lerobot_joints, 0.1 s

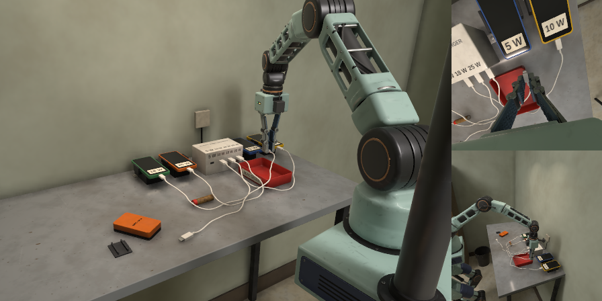R joints 23 48 -5 72 4 61 -17, 579 -268 883, 0 0 -100, -21 -98 0, 11. Torso joints 312. Base. Camera -223 608 1316, 71 -61 -36, -64 -77 3
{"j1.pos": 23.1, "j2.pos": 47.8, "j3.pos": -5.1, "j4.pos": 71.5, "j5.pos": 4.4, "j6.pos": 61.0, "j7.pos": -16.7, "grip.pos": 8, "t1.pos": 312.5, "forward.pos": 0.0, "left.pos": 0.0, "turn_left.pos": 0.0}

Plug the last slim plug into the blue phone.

{"j1.pos": 23.4, "j2.pos": 50.4, "j3.pos": -3.8, "j4.pos": 68.7, "j5.pos": 3.3, "j6.pos": 60.5, "j7.pos": -20.9, "grip.pos": 0, "t1.pos": 312.5, "forward.pos": 0.0, "left.pos": 0.0, "turn_left.pos": 0.0}
